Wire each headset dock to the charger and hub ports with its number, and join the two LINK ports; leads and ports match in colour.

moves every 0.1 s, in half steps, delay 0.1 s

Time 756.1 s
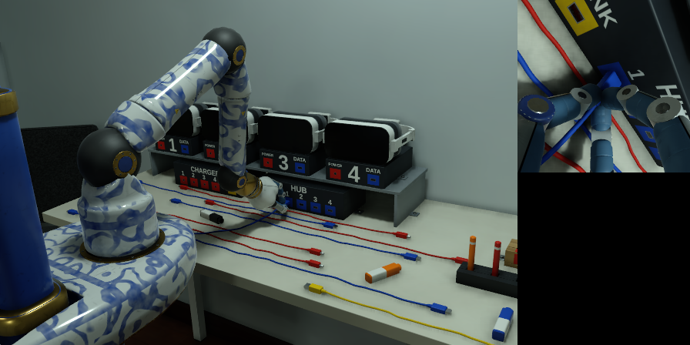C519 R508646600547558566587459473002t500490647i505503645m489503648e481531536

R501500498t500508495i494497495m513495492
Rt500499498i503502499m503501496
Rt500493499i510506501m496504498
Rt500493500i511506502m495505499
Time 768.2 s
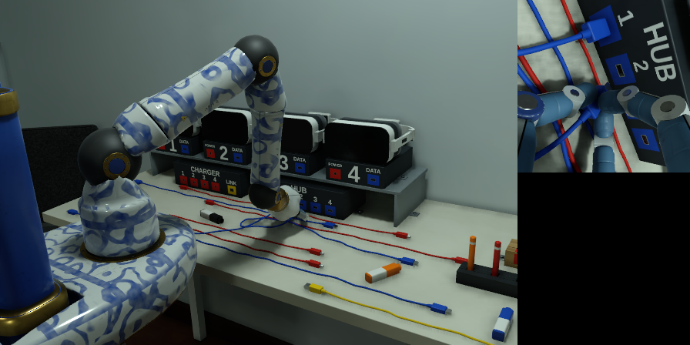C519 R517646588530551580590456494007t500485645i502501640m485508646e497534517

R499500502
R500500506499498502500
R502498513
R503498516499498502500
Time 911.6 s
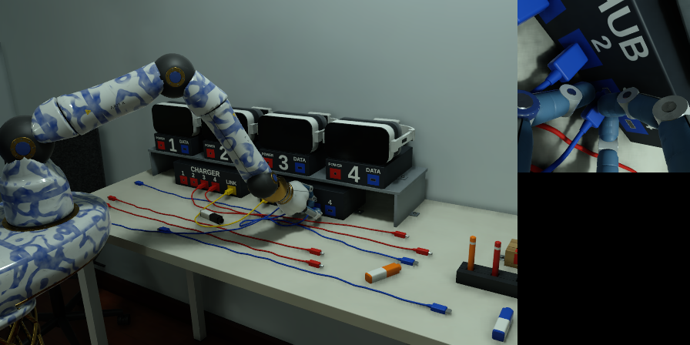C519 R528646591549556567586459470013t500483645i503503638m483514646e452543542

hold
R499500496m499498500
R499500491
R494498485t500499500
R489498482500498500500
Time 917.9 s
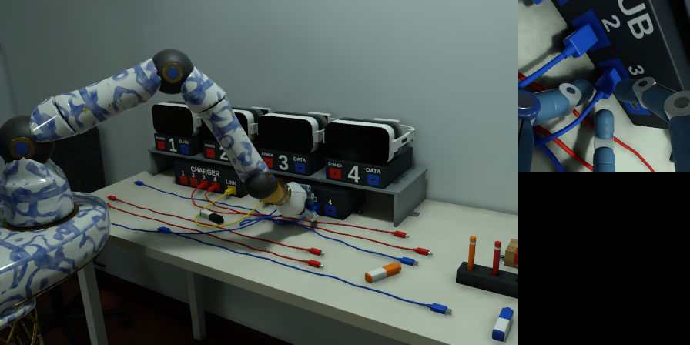C519 R525645585548557567587459473022t500481647i517510647m484509646e452540538

R478472472t500494500i505503500m494503500e487466494
R462456460500498500500
R443442467500488500500
R429436485500478500500
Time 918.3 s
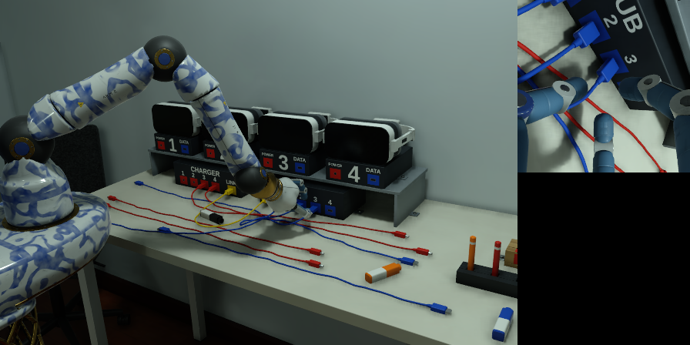C519 R517636579546557568588459476033t500475647i521512647m479512646e448529536

R422446519499472502500
R421462550499470502500
R418476566500468500500
R414486569500468500500
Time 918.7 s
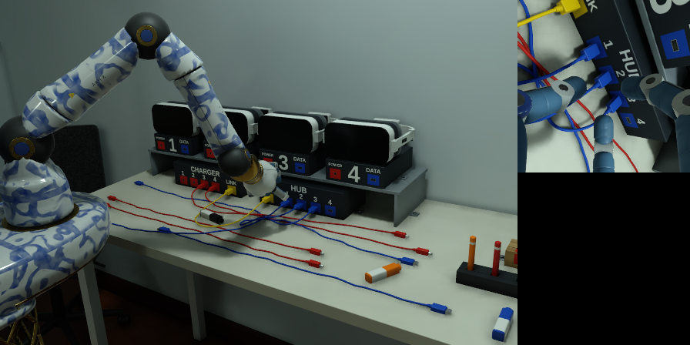C519 R500627587531558576591459494034t500475647i521513647m478512646e441519536

R416492571501470503500
R418496570502470501500
R416500570500470500500
R417500568500470500500
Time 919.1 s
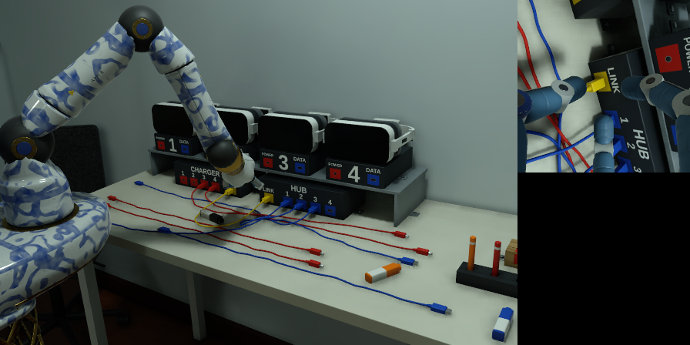C519 R481626602513558581590459514034t500475647i521513647m478512646e437517542

R417498568500470500500
R417500568500470500500
R419500568499470502500
R419500568501470503500e483504541
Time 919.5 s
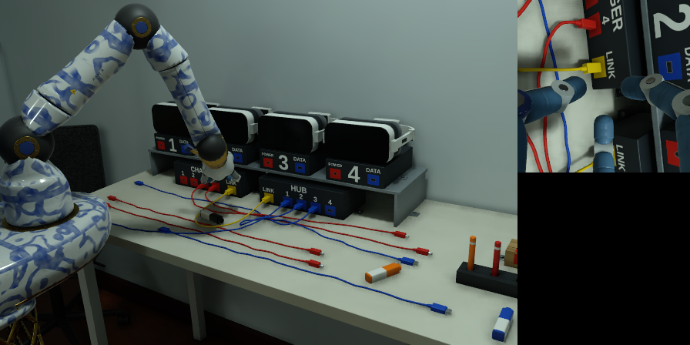C519 R462626617495558581585459534034t500475647i521513647m478512646e434517549

R419498568502472501500
R416498570500472500500
R416500570500470500500
R419500568500470500500
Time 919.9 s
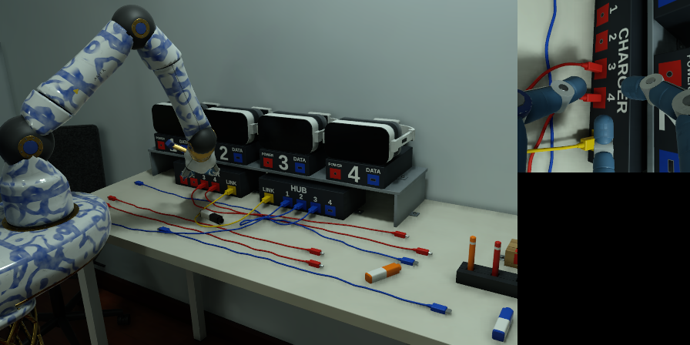C519 R443626633477557579575459552034t500475647i521513647m478512646e429518558

R419500568500472500500
R419498568500472500500
R419500568500472500500
R419506568502472501500
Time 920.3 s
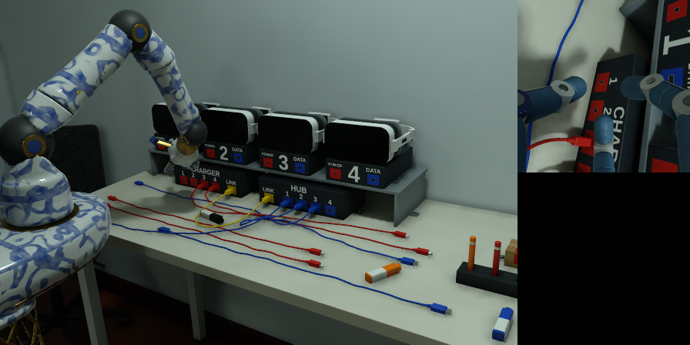C519 R425626648461558572562459567034t500475647i521513647m478512646e425521567

R419514568502472501500
R422526565500472500500
R430542561500472500500
R438556554500474500500
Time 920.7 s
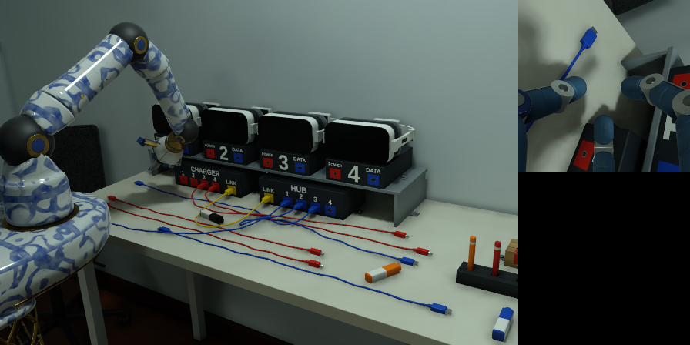C519 R407632662446557562547459579034t500475647i522513647m478513646e421531578

R453560541502480501500
R467554529502486501500
R482532515
hold
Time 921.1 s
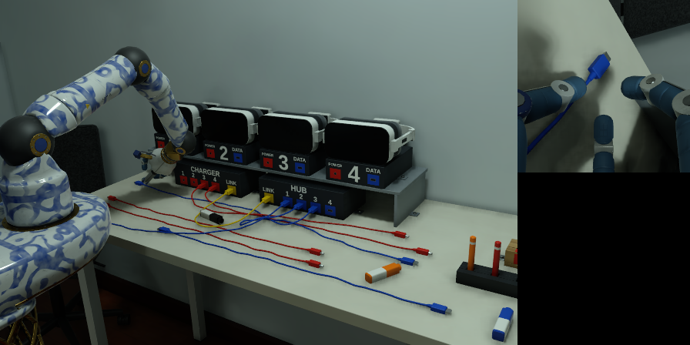C519 R399643668439557555537459583034t500475647i522513647m478513646e419543586

hold
hold
R483500513501498498500
R467500525503494497500
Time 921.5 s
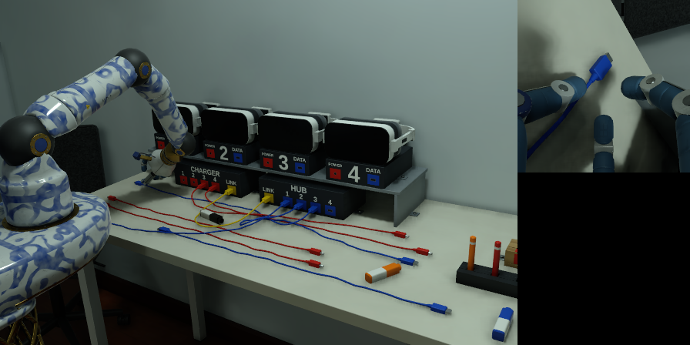C519 R398643669439557555537459583034t500475647i521513647m478513646e418543587

R460504527504494495500
R464508526504496495500
R475514519
R486516512
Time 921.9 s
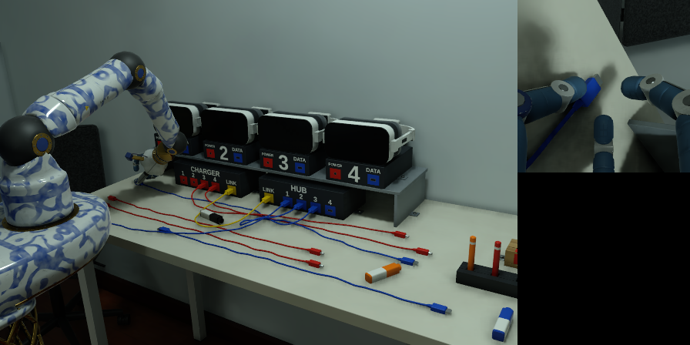C519 R390645675439557554532456584034t500475647i522513647m478513646e414546590

R492512506500500500500
hold
hold
hold
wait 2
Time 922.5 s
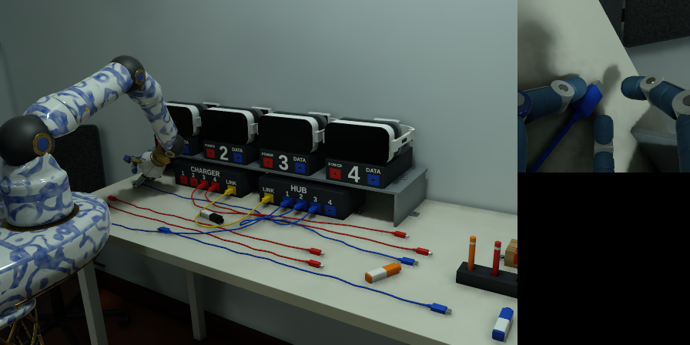C519 R389647675439557554532456584034t500475647i522513647m478513646e413548591

R500502500
R500506500
R500508500
R501508498
R501508498
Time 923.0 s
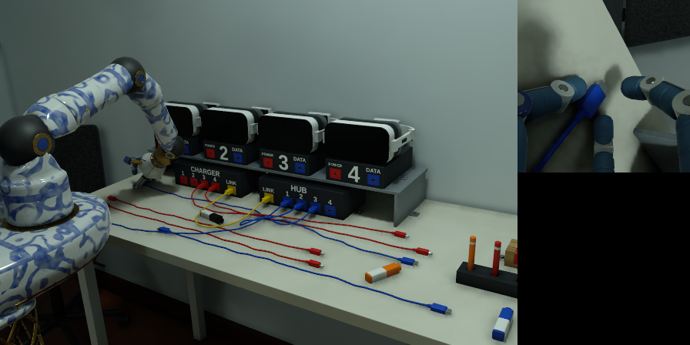C519 R389648675439557554532456584034t500476646i522513647m478513646e414549591

R500500500
Rt500498501
Rt500498501
Rt500498501
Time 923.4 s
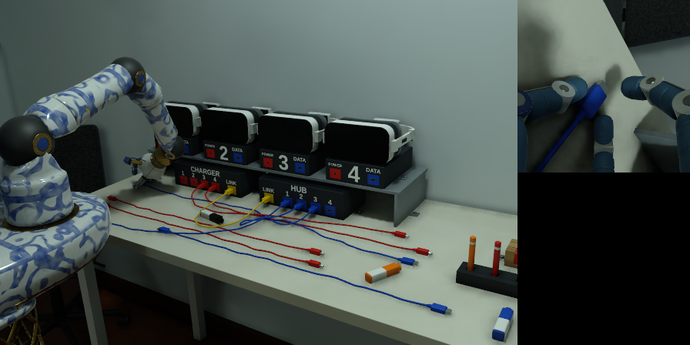C519 R389648675439557554532456584034t500476646i522513647m478513646e413549591

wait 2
Rt500499501
R502504501t500505500i495497500m505497500
R502508501t500511500i490494500m510494500
R500510500t500511500i490494500m510494500
R500508500t500501500i498498499m502499499
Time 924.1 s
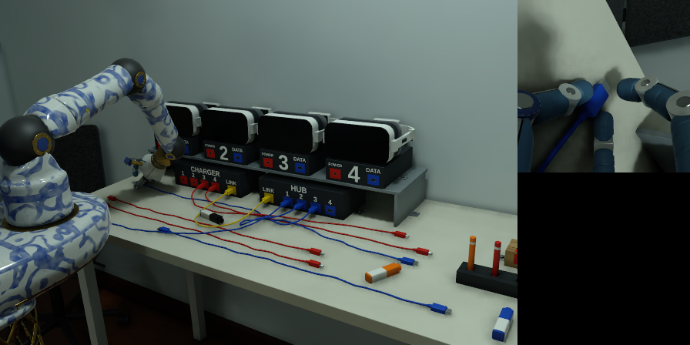C519 R389649675439557554532456584018t500485646i514508647m484510647e414550591

R500506500t500502498i496497497m506496496
Rt500505496i492496494m511491492
R502506501t500507496i489494493m513490492
R502504501t500506497i492496495m511490493
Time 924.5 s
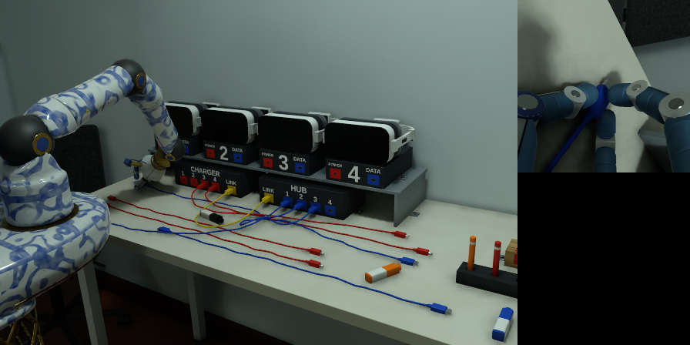C519 R389650675438557554532456584010t500486645i507504642m486511645e414550592

R502498501t500507498m510489494
R502490501i499499500m509488494
R500482500t500506498i501501502m507489496
R500480500t500504498i505503504m501492498
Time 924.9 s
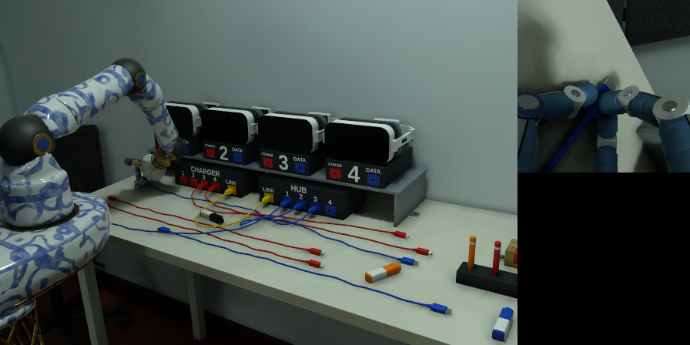C519 R389648675439558554533456584008t500485646i504502640m488511645e413548591

R500486500t500503498i506504504m500493499
hold
hold
Ri501500500
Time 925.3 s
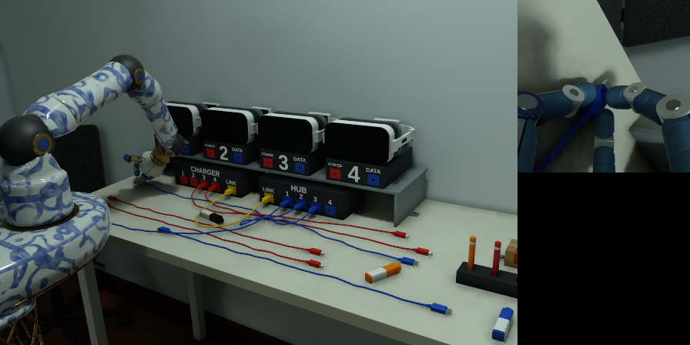C519 R389646675439558554532456584014t500484646i509506644m485509646e413547591

R499498497t500505498i499499499m504494497
R496488494t500506498i498499499m506493497
R493476489i498498499
R492472487i498499499m506493496
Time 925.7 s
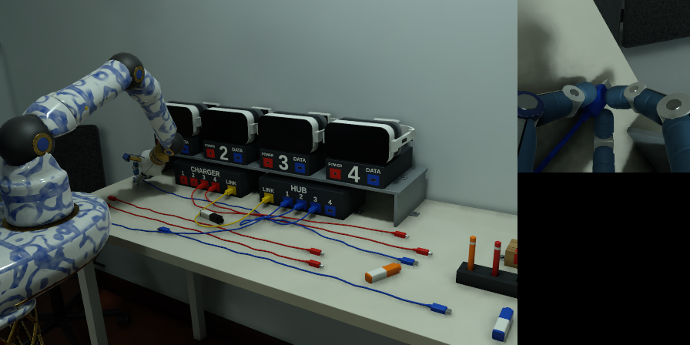C519 R388644674439558554532456584013t500485646i508505643m485509646e413544590

R494472485t500506497
R513466479500502500500
R533460471499508502500
R540462469499520502500
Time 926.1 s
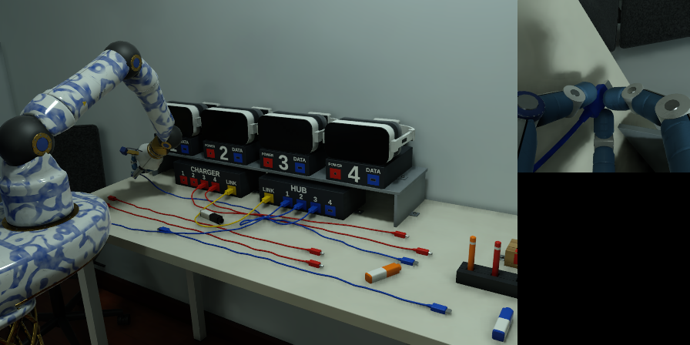C519 R391636670440557556535456582012t500485646i507504642m485509646e414536586

R537468470501530503500
R536472472501534503500
R537476470501534503500
R537480470499534502500
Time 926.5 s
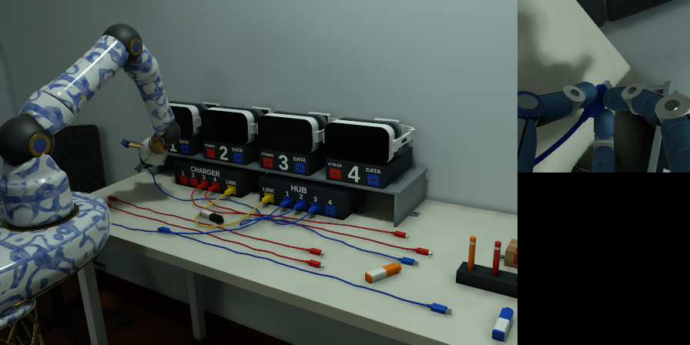C519 R400630664455556570555456571012t500485646i507504642m485509646e417526577

R537482470499536502500
R538484468501536503500
R540488469501536503500
R542490467501536503500
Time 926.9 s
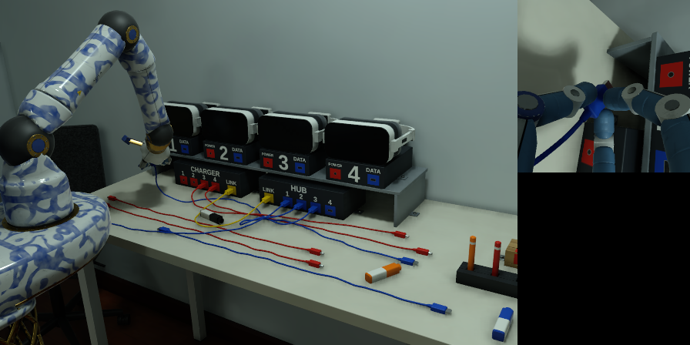C519 R409626657475555580573457553012t500485646i507504642m485509646e417519572

R542492469502536501500
R542496469502536501500
R542496469502536501500t500508497i498499499m507491496
R542498469502536501500t500507497i499499499
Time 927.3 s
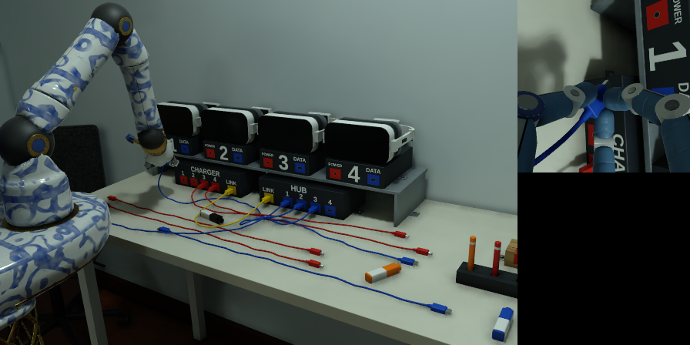C519 R419625650496553584585457531011t500485646i507504642m485509646e414515570

R542498469502538501500t500508496i497498499m508490495
R542496469502538501500t500509495i496498498m511489493
R542496469502536501500t500511494i495497497m513488492
R547498467502532501500t500512494i495497496m514487491
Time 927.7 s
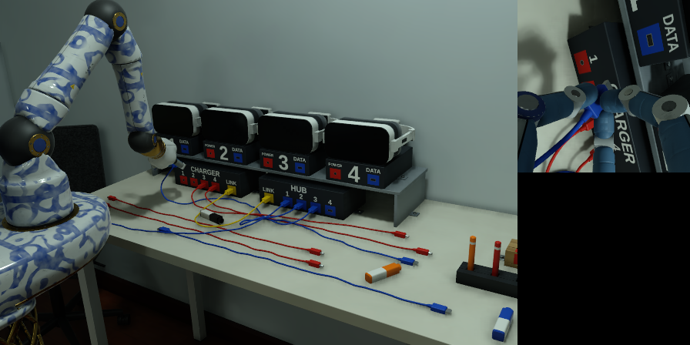C519 R429624643519552583590457506008t500486645i503502640m485509646e411513570

R554498463502526501500t500513493i495497496m516486489
R568494453500516500500t500508496i501501501m510488493
R579494444t500505498i507504505m504491497
R584494441
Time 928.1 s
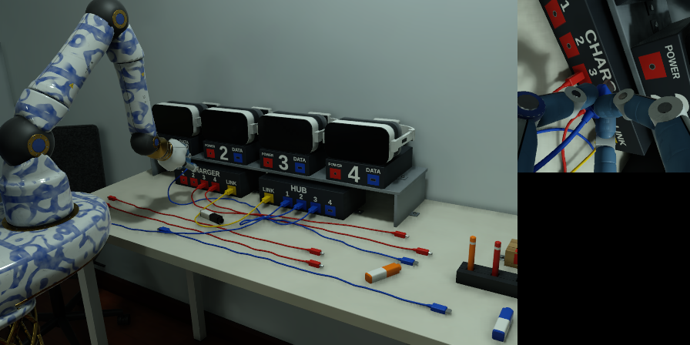C519 R444623633530552580590457494007t500486645i502501640m486510646e416512565

R586494442501500498500
R587494440i502501501e541502459
R587494440e539504458
R587494440e538506455
